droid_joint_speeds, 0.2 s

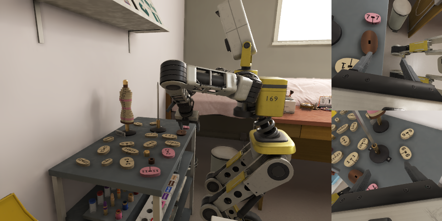R joints 102 70 -117 127 -112 32 23, 439 -172 93, 50 50 -71, 70 -71 0, 95. L joints 105 37 -123 130 -89 29 -10, 293 11 57, -7 -57 -82, -99 11 0, 79. Torso joints 286. Base. Camera 128 1033 391, 27 -93 -23, -96 -28 0

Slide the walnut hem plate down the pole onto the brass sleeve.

[0.01, 0.00, 0.00, 0.00, 0.01, 0.00, 0.00, 0.14, -0.26, -0.26, 0.22, -0.39, -0.64, -0.36, 1.00, 0.28, -0.002, 0.000, 0.000, 0.00]
